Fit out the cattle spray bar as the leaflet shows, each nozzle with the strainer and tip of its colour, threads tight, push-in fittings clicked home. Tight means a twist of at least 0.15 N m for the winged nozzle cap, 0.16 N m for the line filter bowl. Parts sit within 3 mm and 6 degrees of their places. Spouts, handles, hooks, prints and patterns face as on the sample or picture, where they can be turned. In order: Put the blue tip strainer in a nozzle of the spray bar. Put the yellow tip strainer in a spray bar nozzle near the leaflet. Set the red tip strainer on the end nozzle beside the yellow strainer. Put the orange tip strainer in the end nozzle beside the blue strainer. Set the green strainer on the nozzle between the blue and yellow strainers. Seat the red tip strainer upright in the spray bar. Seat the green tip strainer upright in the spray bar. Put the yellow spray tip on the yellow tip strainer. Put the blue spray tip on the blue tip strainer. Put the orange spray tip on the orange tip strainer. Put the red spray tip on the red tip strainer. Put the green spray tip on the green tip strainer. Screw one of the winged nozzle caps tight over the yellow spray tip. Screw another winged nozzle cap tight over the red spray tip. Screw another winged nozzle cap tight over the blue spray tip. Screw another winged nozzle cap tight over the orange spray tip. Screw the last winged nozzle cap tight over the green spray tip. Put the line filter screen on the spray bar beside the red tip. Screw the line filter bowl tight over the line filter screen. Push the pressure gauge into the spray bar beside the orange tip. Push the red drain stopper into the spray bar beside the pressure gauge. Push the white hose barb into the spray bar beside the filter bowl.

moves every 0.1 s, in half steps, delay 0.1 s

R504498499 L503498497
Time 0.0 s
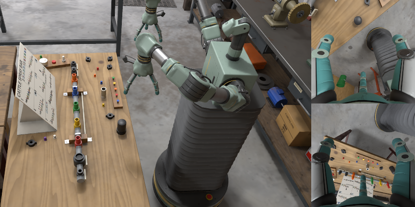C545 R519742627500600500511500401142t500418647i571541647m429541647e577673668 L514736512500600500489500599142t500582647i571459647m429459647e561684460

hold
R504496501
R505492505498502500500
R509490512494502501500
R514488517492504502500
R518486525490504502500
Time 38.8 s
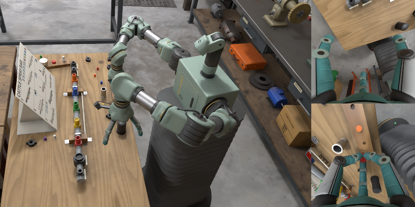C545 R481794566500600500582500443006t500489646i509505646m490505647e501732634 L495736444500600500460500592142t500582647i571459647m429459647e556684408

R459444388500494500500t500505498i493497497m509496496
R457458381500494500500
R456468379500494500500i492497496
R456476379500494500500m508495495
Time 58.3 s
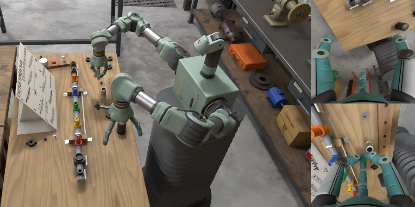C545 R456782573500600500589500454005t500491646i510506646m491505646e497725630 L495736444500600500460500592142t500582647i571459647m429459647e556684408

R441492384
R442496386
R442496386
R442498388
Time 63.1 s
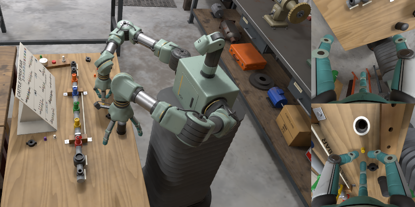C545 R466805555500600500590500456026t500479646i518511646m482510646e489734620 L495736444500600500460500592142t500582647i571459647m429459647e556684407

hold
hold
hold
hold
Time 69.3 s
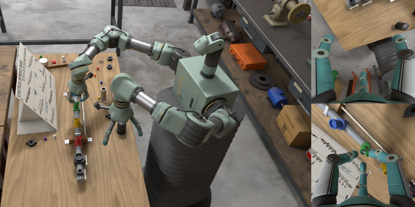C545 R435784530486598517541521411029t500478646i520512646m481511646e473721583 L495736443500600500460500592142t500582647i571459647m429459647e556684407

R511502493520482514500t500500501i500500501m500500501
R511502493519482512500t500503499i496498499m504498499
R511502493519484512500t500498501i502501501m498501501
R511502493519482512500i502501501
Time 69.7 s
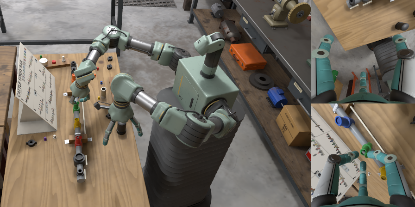C545 R436785529476593527548535419024t500480646i517510646m483510646e473719579 L495736443500600500460500592142t500582647i571459647m429459647e556684407

R511502493519482512500
R511502495519482512500m498501501
R509502496520482514500
R509502496520482514500
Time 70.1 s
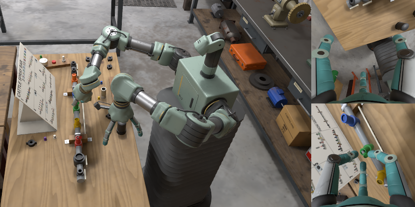C545 R437786528466588534553548430027t500478647i519511646m482511646e473717575 L495736443500600500460500592142t500582647i571459647m429459647e556684407

R511504493520482514500
R511502493519482512500
R511502493519482512500
R509502496519484512500
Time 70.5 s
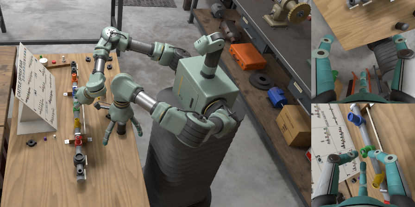C545 R438787527455580540555560442028t500478647i519511646m481511647e473715569 L495736443500600500460500592142t500582647i571459647m429459647e556684407

R509502496517486511500
R508502498514488509500
R506500499510492506500
hold
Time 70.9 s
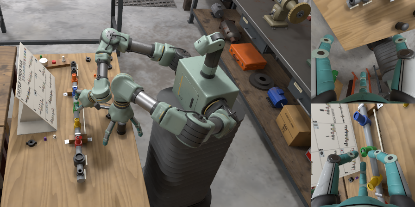C545 R439787526446572543556569454028t500478647i519511646m481511647e473713564 L495736443500600500460500592142t500582647i571459647m429459647e556684407

hold
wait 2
R497504505
R492512510t500503500i498499500m502499500
R489518513t500503498i496498498m504497498
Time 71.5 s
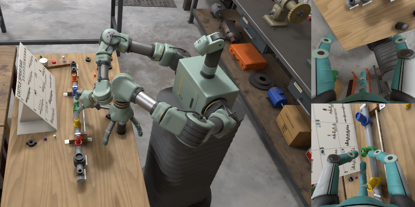C545 R439787526444570544556571457028t500478647i519511646m481511647e473713563 L495736443500600500460500592142t500582647i571459647m429459647e556684407

R489518513t500502500i498499500m502499500
R492510510t500502499i497498499m503498499
Rt500505499i494496498m506497498
Rt500501500i499500500m501499500
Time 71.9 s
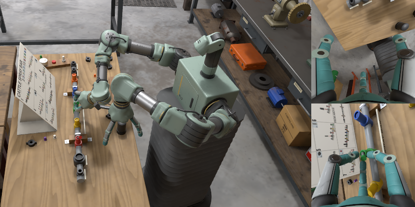C545 R437791528444571544556571457022t500481646i516510646m484509646e473716565 L495736443500600500460500592142t500582647i571459647m429459647e556684407

Rt500503499i496498498m504498498
Rt500502502i499500502m501499502
Rt500502501
Rt500502501i499499502m501499502
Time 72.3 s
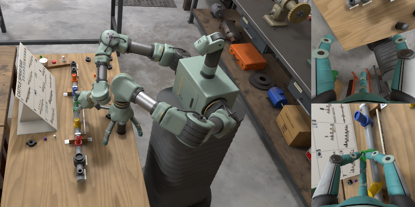C545 R436791529444571544556571457014t500484645i513508645m487507645e473716565 L495736443500600500460500592142t500582647i571459647m429459647e556684407

Rt500505500i497498500m504498500
Ri495497500m505497500
Rt500499500m505497500
Rt500501499i498499499m502499499
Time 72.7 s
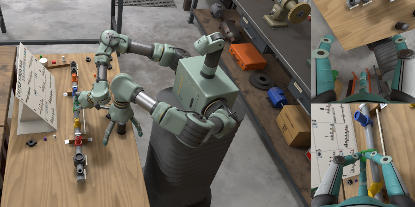C545 R436791529444571544556571457009t500488647i511506647m489506647e473716565 L495736443500600500460500592142t500582647i571459647m429459647e556684407

Rt500505497i495497496m506497496
Rt500509496i491495494m510495493
R502496500t500509496i489494493m512494493
R504490499500500498500m511494494
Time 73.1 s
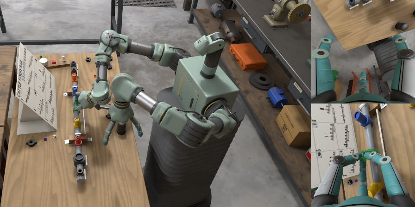C545 R436791529444571544556571457006t500489646i510505646m491505646e473716565 L495736443500600500460500592142t500582647i571459647m429459647e556684407

R507482496497500497500
R506480499492500490500
R502484502486500485500
R499490504483500479500
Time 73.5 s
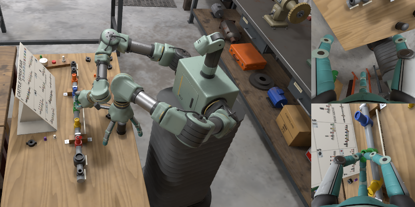C545 R437789528446573542557569456005t500490646i509505646m491505646e473715566 L495736443500600500460500592142t500582647i571459647m429459647e556684407

R497492505483500477500
R495494505483500477500
R495492505481500478500
R495492507481500478500
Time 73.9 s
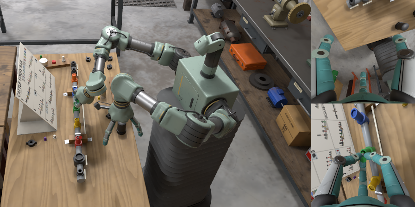C545 R436788528456583534566556449005t500490646i509505646m491505646e473716574 L495736443500600500460500592142t500582647i571459647m429459647e556684407

R495492507481500478500
R495494507483500477500
R493494506483500477500
R493492506483500477500
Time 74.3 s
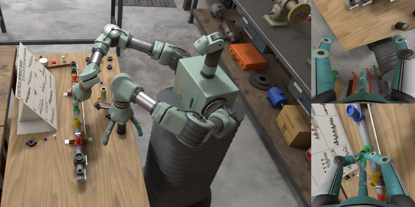C545 R436787529469592525572540444005t500490646i509505646m491505646e473718581 L495736443500600500460500592142t500582647i571459647m429459647e556684407

R493492506481500478500
R495494507481500478500
R495494507481500478500i490495495m511495494
R495494507483500477500
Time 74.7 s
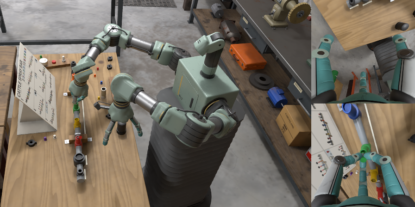C545 R434787530482597514577523440005t500490646i509505646m491505646e474720586 L495736443500600500460500592142t500582647i571459647m429459647e556684407

R495492505483500477500
R497494505485500481500
R498494502486500485500
R500496502
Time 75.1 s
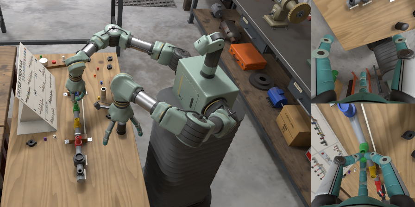C545 R433786531496600504579506439005t500490646i510506646m491505646e474722588 L495736444500600500460500592142t500582647i571459647m429459647e556684407

hold
hold
hold
hold
hold
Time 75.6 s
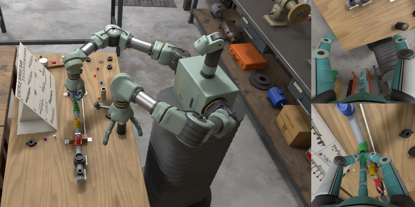C545 R433786531499600500579500438005t500490646i510506646m491505646e474723589 L495736444500600500460500592142t500582647i571459647m429459647e556684407

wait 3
R504506499
R504516499
R504524499
R502522500
R502514500
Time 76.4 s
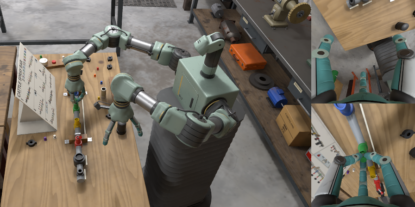C545 R433789531500600500579500438005t500490646i510506646m491505646e474724589 L495736444500600500460500592142t500582647i571459647m429459647e556684407

R502504500500500500500
hold
Rt500508496i489496494m510495494
hold
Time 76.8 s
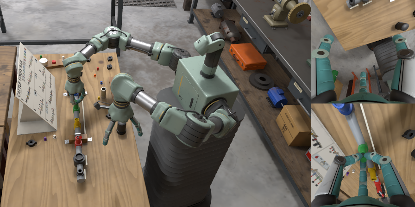C545 R433791531500600500579500438005t500490646i510506646m491505646e474726589 L495736444500600500460500592142t500582647i571459647m429459647e556684407

Rt500506497i492497496m508496496 L505498497
Rt500502499i497498499m503499499 L516498488
R504496499t500499500i501500500m499500500 L533498474
Rt500497500i502501500m498501500 L561498452
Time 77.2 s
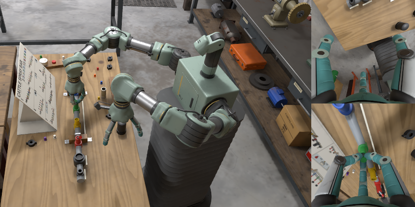C545 R433791531500600500579500438005t500490646i510506646m491505646e474726589 L496736443500600500460500592142t500582647i571459647m429459647e556684407

R504494499t500500499i500500499m500500499 L583498430
R504482499t500499500i501500500m499501500 L598498417
R505464497t500494500i505503500m494504500 L603496411
R508450488503500503500t500490501i509505500m490506500 L604498413
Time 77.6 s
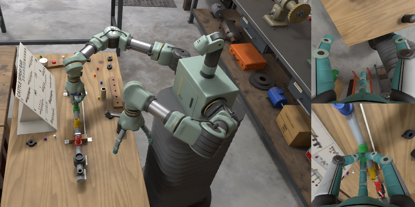C545 R433790531500600500579500439009t500488645i511507646m490506646e474725589 L508736433500600500460500592142t500582647i571459647m429459647e569685398

R512446473506498507500t500492501i507504500m492504500 L604498413
R524462443514498517500 L602498416
R536478414520498526500 L597498419
R544494396524496534500t500499500 L579498433
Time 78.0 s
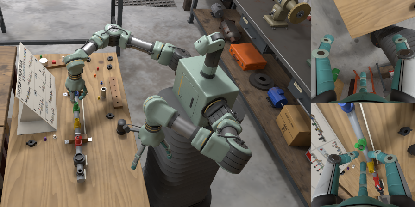C545 R435782527496600503579506439027t500479647i518511646m481511646e474720585 L526736417499600500460500592142t500582647i571459647m429459647e590689388

R547500389524496536500 L558498450
R547502389526496535500 L533498474
R545502389526498533500
R545502389524498534500
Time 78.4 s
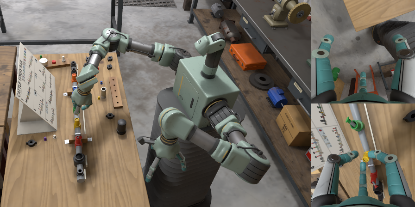C545 R442782508475595518577531444028t500478647i519511646m481511646e473715565 L538736407500600500460499592142t500582647i571459647m429459647e602693384

R545504391524496536500
R547504391524496536500
R546504393524496536500
R538506403521498530500
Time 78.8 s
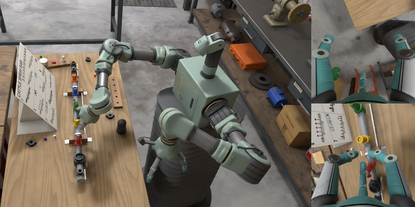C545 R449783488456584531568554452028t500478647i519511646m481511646e478713537 L538736407500600500460500592142t500582647i571459647m429459647e603693384

R525512419518498525500
R508518443512498516500
R494522464
R491516486
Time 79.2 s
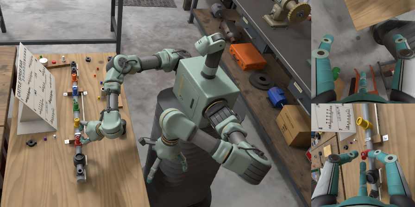C545 R454784473443571540559570460028t500478647i519511646m481511646e489715515 L538736407500600500460500592142t500582647i571459647m429459647e602693384

hold
hold
hold
hold
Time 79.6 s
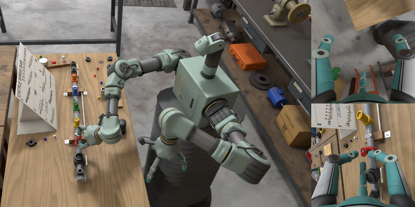C545 R452787470442571540558571460028t500478647i519511646m481511646e490718512 L537736407500600500460500592142t500582647i571459647m429459647e602693384

hold
hold
hold
hold
hold
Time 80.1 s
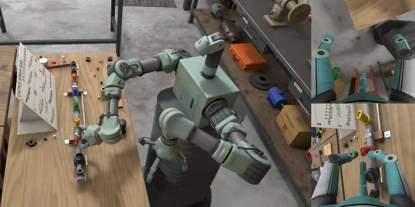C545 R452787470442571540558571460028t500478647i519511646m481511646e490718512 L538736407500600500460500592142t500582647i571459647m429459647e602693384

L503496505
R501498506 L503494505
hold
hold
hold
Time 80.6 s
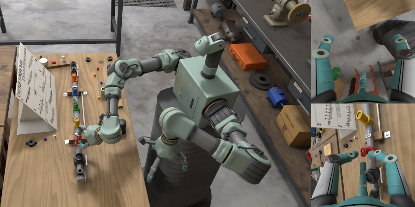C545 R452787471442571540559571460028t500478647i519511646m481511646e490718512 L538736407500600500460500592142t500582647i571459647m429459647e602693385

R495504507
R490512512t500503500i498498500m503499500
R485520518t500503499i496498499m504498499
R486520520t500502500i498499500m503499500
R489512515t500503499i497498499m503498499
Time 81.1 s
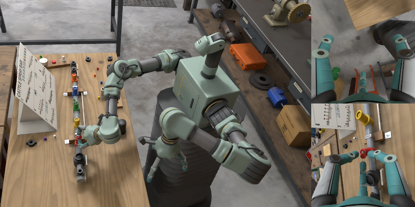C545 R451789472442571540558571460024t500480646i517510646m483510646e489719513 L538736407500600500460500592142t500582647i571459647m429459647e602693385

R496504509t500499500i501500500m499500500
Rt500502499i497498499m504498499
Rt500503501i498499501m502499501
Rt500503501m503499501
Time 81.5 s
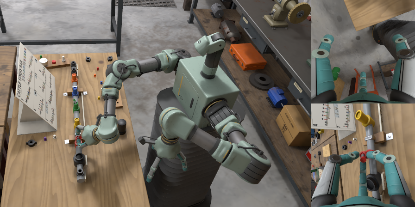C545 R449791473442571540558571460021t500481646i516509646m484509646e488721515 L538736407500600500460500592142t500582647i571459647m429459647e602693385

Rt500503501i498499501m503498501
Rt500505500i496498500m504498500
Rt500505500i496497500m505497500
Rt500505500i496497500m505497500
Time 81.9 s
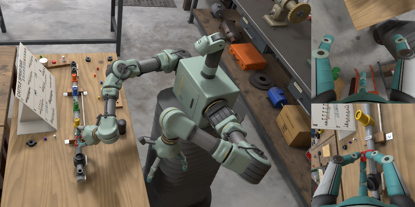C545 R449791473442571540558571460013t500486647i513508647m488507647e488721515 L538736407500600500460500592142t500582647i571459647m429459647e602693385

Rt500505500i495497500m505497500
Rt500501499i498499499m503498498
Rt500504497i494497496m507496495
Rt500507495i490495493m511494492
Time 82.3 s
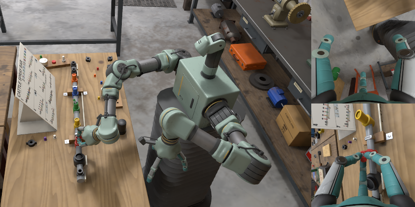C545 R450791473442571540559571460007t500489647i511506648m490506648e488721514 L538736407500600500460500592142t500582647i571459647m429459647e602693385

Rm510494494
R504490501498500498500t500505498i493496496m508495496
R506482501497500497500
R504480501492500490500
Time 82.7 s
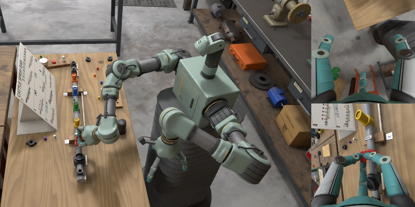C545 R450791473442571540559571460005t500490646i509505646m491505646e488720515 L538736407500600500460500592142t500582647i571459647m429459647e602693385

R500484502488500484500
R497488505485500479500
R495492505485500477500t500507497i493496496m509495495
R494492508482500475500t500508496i492495495m510494494
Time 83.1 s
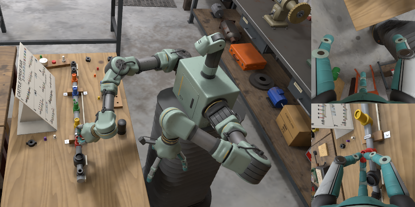C545 R450788473448578536564563456005t500489646i509505646m491505647e486719518 L538736407500600500460500592142t500582647i571459647m429459647e602693385

R494492508482500475500t500509496i490495495m511494494
R494492510482500475500
R494494510483500477500i491495495m511493493
R494494510483500477500
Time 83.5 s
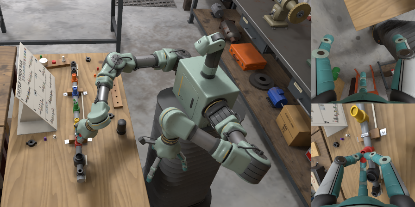C545 R449788473461588527573548451005t500490646i509505646m491506647e481719526 L538736407500600500460500592142t500582647i571459647m429459647e602693385

R494492508483500477500
R492492508482500475500
R494492508484500475500
R494494508484500475500
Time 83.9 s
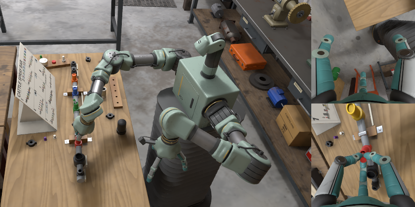C545 R448787474474595518578532446005t500490647i509505646m491505646e478721532 L538736407500600500460500592142t500582647i571459647m429459647e602693385

R494494508483500477500
R494494510483500477500
R494494510483500477500
R494494508485500479500t500509495m509492494
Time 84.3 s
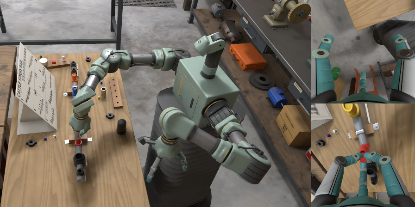C545 R447786475488599508582514444005t500490647i509505646m492506646e476723537 L538736407500600500460500592142t500582647i571459647m429459647e603693385

R495494507488500482500
hold
R501496504
hold
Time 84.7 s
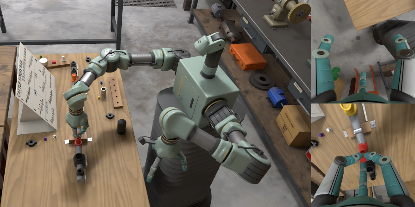C545 R446786475500600501583501444005t500490646i509505646m491505646e475725540 L538736407500600500460500592142t500582647i571459647m429459647e603693384

hold
hold
hold
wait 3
R503508503
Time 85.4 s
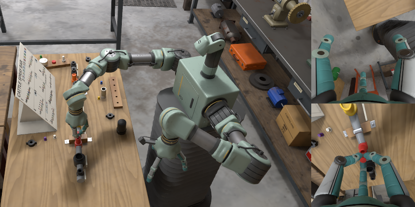C545 R446786475500600500583500444005t500490646i509505646m491506646e475725540 L538736407500600500460500592142t500582647i571459647m429459647e603693384

R503518503m508491494
R503526503
R501524504
R503516503t500508496i493497496m507492495
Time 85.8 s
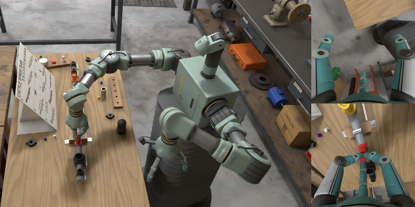C545 R446789475500600500583500444005t500490646i509505646m491505646e475727540 L538736407500600500460500592142t500582647i571459647m429459647e603693384

Rt500506496i495498497m505493496
R502500502
Rt500507496
Ri495497498
